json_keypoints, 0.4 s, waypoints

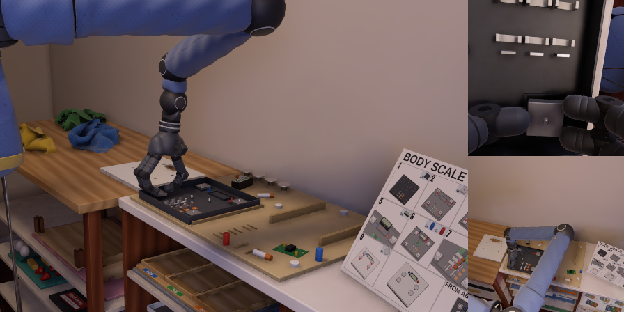R 605 40 35, -18 1 -98, -98 -2 18, 26, tips 0 -25 158, 15 23 160, -15 23 160. Base. Camera -241 -1405 588, 59 77 -26, 80 -61 2
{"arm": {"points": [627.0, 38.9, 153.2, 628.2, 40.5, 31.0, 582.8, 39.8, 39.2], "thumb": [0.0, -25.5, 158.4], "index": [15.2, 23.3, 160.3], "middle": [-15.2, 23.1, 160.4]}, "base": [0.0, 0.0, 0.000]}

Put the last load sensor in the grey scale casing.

{"arm": {"points": [627.1, 38.4, 147.1, 630.7, 40.4, 24.6, 581.7, 39.6, 33.3], "thumb": [0.0, -27.5, 158.9], "index": [15.2, 26.2, 160.4], "middle": [-15.2, 26.1, 160.5]}}
